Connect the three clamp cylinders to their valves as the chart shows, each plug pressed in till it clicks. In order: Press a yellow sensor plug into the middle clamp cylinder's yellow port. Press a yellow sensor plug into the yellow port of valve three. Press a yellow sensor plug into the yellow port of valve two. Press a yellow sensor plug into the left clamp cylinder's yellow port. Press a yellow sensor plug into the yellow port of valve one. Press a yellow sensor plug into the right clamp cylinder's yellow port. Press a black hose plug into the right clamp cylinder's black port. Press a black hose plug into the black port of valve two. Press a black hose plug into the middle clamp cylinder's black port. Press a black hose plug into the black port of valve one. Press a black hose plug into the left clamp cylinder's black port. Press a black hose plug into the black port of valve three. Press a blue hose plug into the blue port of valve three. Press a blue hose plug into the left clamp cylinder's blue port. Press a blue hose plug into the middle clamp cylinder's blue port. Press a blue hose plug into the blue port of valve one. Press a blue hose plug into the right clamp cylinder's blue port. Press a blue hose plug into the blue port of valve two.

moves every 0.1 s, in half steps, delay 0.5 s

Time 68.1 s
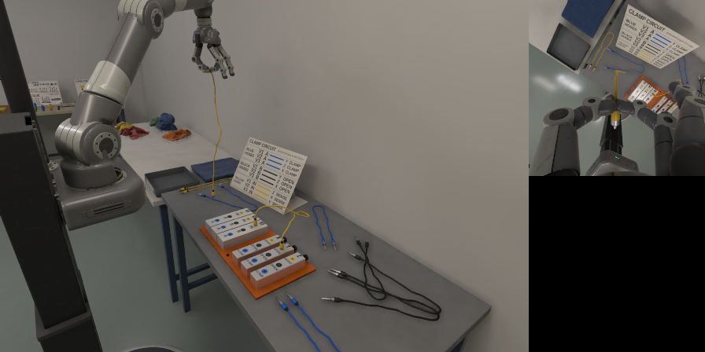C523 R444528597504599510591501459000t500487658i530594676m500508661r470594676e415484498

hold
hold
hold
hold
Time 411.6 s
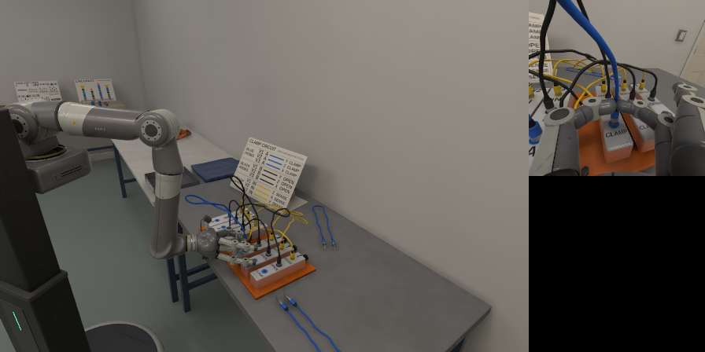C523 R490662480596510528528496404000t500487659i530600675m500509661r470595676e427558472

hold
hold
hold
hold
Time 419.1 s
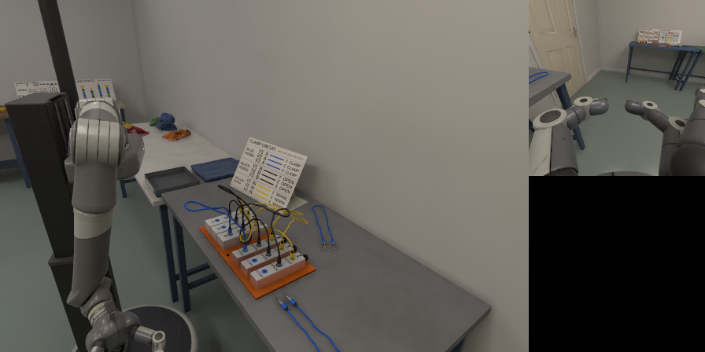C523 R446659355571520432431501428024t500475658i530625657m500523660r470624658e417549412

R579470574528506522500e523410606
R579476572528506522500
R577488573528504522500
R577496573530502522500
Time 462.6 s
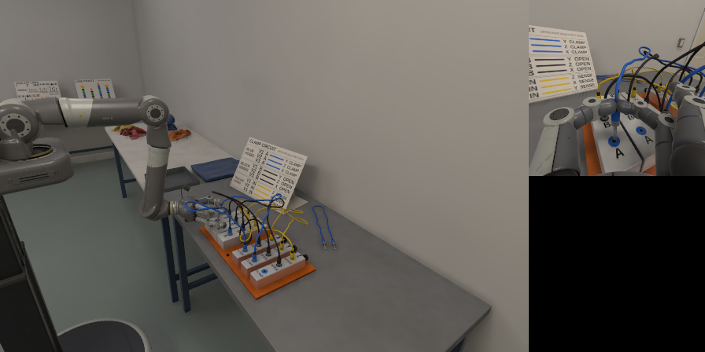C523 R461658531599503517517500401000t500487658i530595676m500509660r470595676e403558528

R487500496
R487500496
R487500496
R487500496
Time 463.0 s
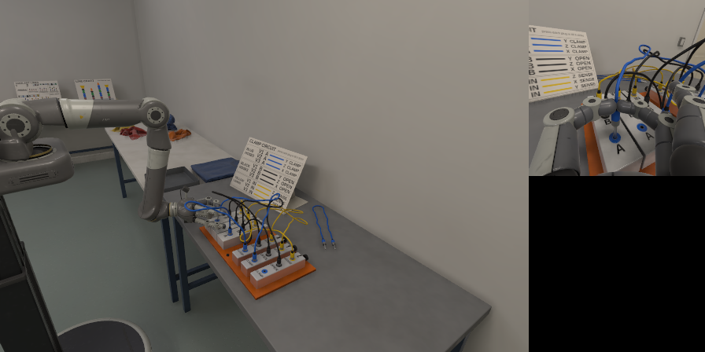C523 R461659531598503517517501401000t500487658i530595676m500509660r470595676e403559528

R487502496498498500500
R489504496t500517489m500474481
R491506497497500505500
R494508499
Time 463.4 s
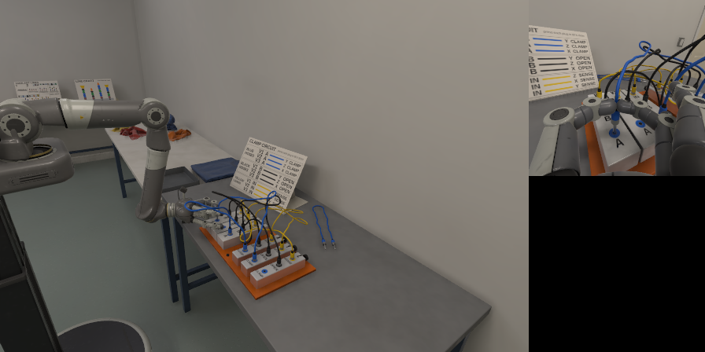C523 R458659530598503517517501402000t500487658i530595676m500509661r470595676e403560528

R496510499497500507500
R495512497495500507500
R495514497495500507500
R493514497495502507500
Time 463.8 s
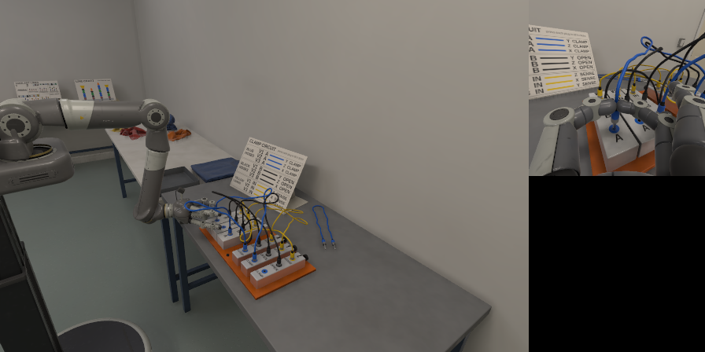C523 R456660530598502518518500402000t500487658i530595676m500509661r470595676e403561528

R493512497495502507500
R493514497495500509500
R493518497495500509500
R493518497495500507500
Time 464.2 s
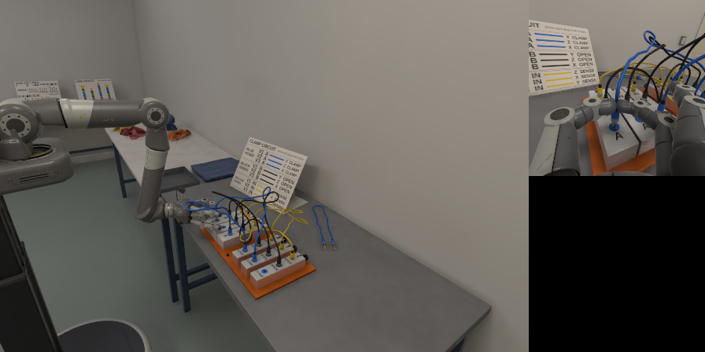C523 R456661530598505518518498402000t500487659i530595676m500509661r470595676e403560528

R493518497495500507500
R493518497495502509500
R493518497495502509500
R493516497495500507500
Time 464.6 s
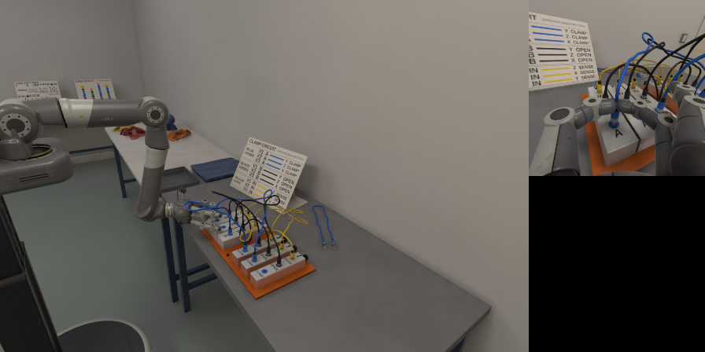C523 R457662530598510517518496402000t500487659i530595676m500509661r470595676e403558529

R493514497495500505500
hold
hold
R496506499500500502500m500473480
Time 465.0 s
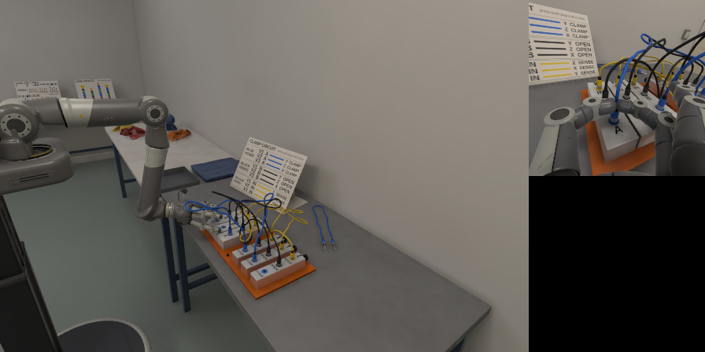C523 R457664530598513517518494402000t500487659i530595676m500509661r470595676e402558530

R498498498t500511491i500508496m500482486r500507496
R488492500499500506500t500499496i500520489m500499495r500517491
R473484498496500513500t500490498i500522487m500512498r500521487
R455472499493500521500t500488499i500520487m500514499r500519487
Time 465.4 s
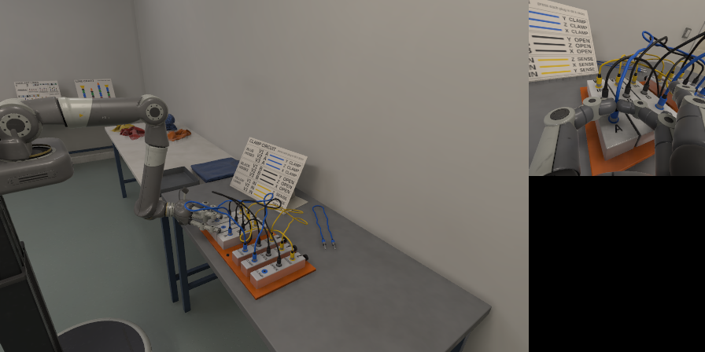C523 R457665530598515516518492402000t500487659i530595676m500509661r470595676e402557530

R448460502490500528500t500489501i500514489r500514489
R448452506489500532500t500494500r500510492
R449444512490498536500t500498500
R455440521490494536500
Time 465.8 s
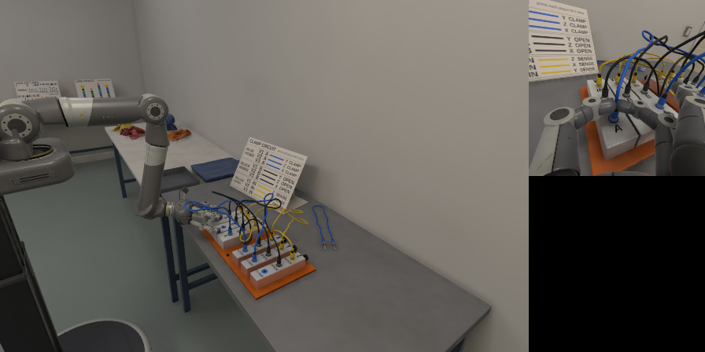C523 R456664530597518516518493402000t500486658i530607670m500509659r470606671e402553530

R465438532489490534500
R476442540489488532500
R483444545489486530500
R485446547488480528500
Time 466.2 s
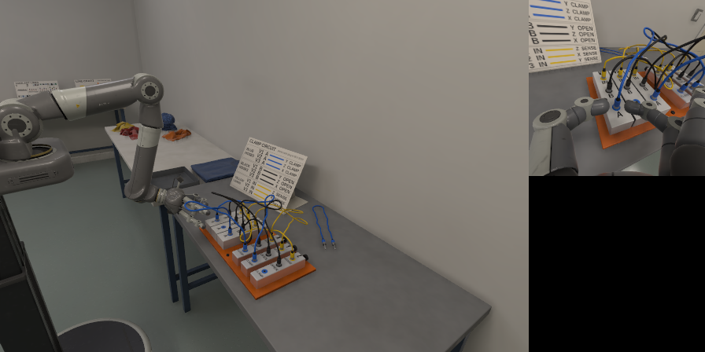C523 R446657531592536515520491402023t500476658i530623658m500522660r470622659e398535531

R487448545488476528500
R487450543486474529500
R487450543486472529500m500499500
R485450545486466527500
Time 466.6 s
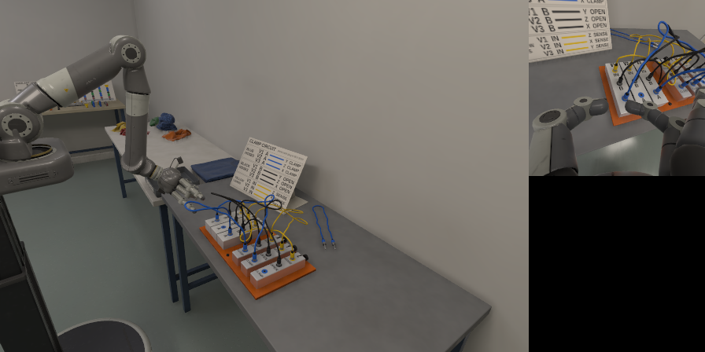C523 R437643538577561517530489405025t500475658i530625657m500523660r470624657e384499524

R485450547486462525500
R486454549484460525500
R484456551481456523500
R483462555479450522500
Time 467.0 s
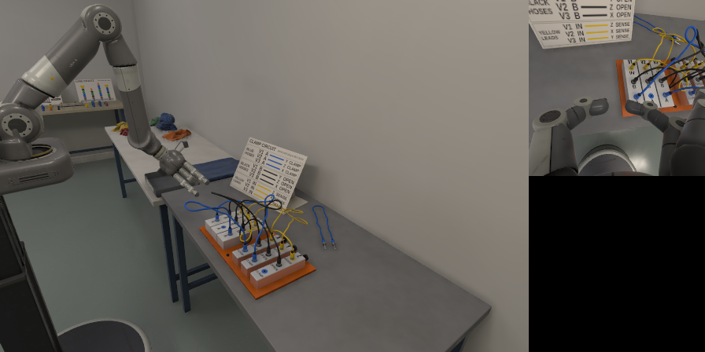C523 R433633548560577523548488413025t500475658i530625657m500523660r470624657e371483514

R483466559477446522500
R484468561475444520500
R484472563473444519500
R484476561474446514500
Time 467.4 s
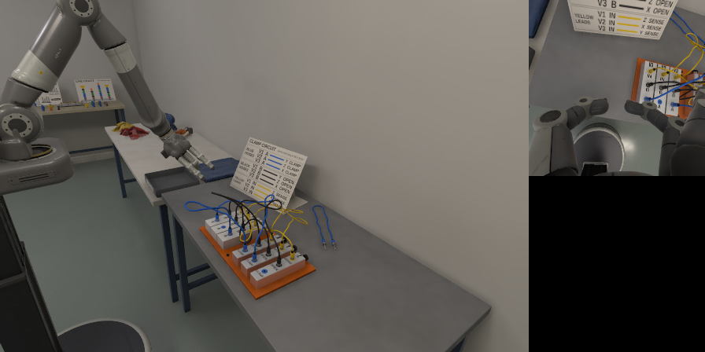C523 R429624557541587527570490429024t500475658i530625657m500522660r470624657e364476510

R485478557475450510500
R488482549479460507500
R488486540483468505500
R491490530488474502500
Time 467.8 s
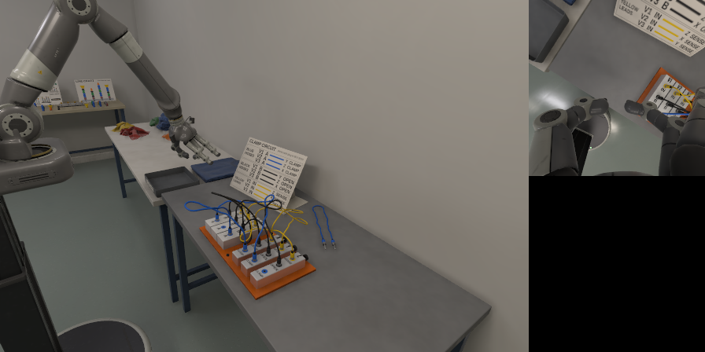C523 R424617570517596523593493463024t500475658i530625657m500522660r470624657e363476511

R493492521490480502500
R496494511494490501500
hold
R500500500500500500500
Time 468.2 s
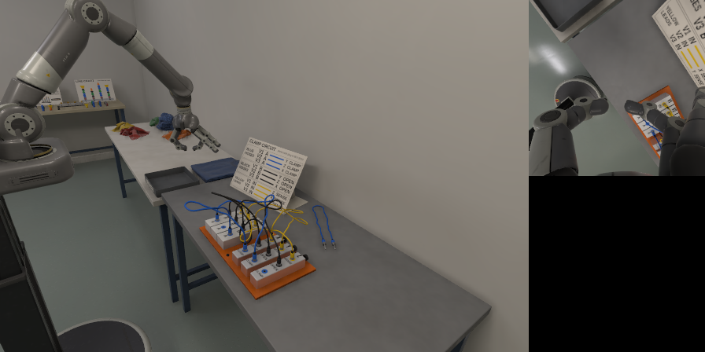C523 R421612581503600508600497500024t500475658i530625657m500522660r470624657e366482519

hold
hold
B503500496
B510500488
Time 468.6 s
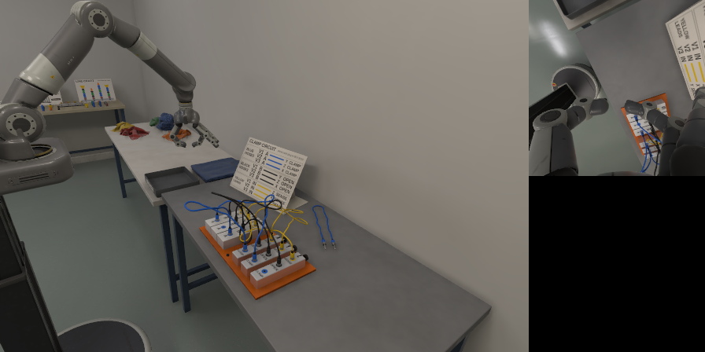C523 R419610586500600500599499515024t500475658i530625657m500522660r470624657e366485524

B520500477
R508498501 B529499465
B537498454
B545498447
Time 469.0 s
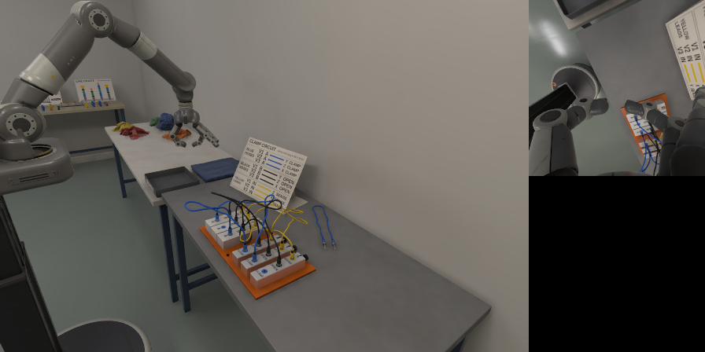C523 R419610586501600500599499515024t500475658i530625657m500522660r470624657e367485524

R502500498 B552497441
B557497434
R504502497 B561496429
B564495425
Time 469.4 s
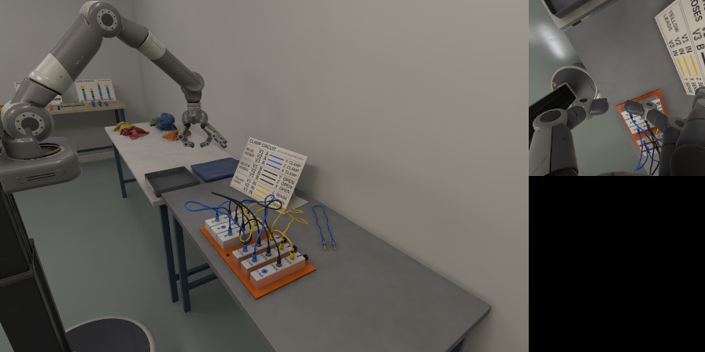C523 R433610584501600500600499509024t500475658i530625657m500522660r470624657e376485525

B566495423
R502500498 B567495425
B566495425
B563496428
